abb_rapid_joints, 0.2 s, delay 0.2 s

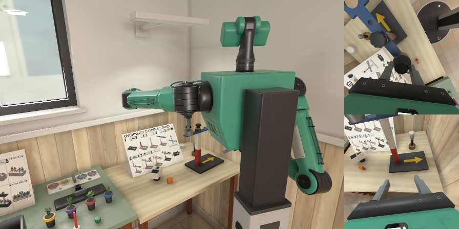R joints -36 -4 -9 138 16 -58 148, 358 -116 196, 66 39 -64, 51 -86 0, 69. L joints 81 34 -90 114 -99 89 -34, 496 101 332, 0 1 -100, -92 40 0, 46. Torso joints 805. Base. Camera -729 503 766, 94 -22 -26, -24 -97 -3
T_ROB_R: MoveAbsJ [-35.6,-3.9,-8.7,137.7,16.2,-58.3,148.2], vmax, fine, tool0;
T_ROB_R: g_MoveTo 69.2;
T_ROB_L: MoveAbsJ [81.3,34.3,-89.7,114.1,-98.8,89.3,-33.6], vmax, fine, tool0;
T_ROB_L: g_MoveTo 45.7;
Set_torso [804.5];
Set_base [0.0,0.0,0.0];

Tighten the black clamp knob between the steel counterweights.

T_ROB_R: MoveAbsJ [-35.6,-3.9,-8.7,137.6,16.2,-58.2,148.2], vmax, fine, tool0;
T_ROB_L: MoveAbsJ [79.5,34.5,-87.8,114.2,-99.9,90.6,15.8], vmax, fine, tool0;
